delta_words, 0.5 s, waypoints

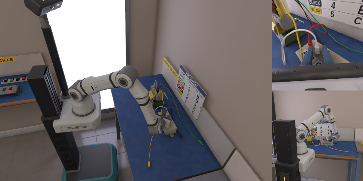R 232 969 876, 44 39 81, 88 0 -48, 24. Base. Camera 1047, 1 64 76, 100 -2 0

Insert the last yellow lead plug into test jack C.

R left 56 up 36 near 123 tipnear 27 ccw 9 tipleft 12 B500500500
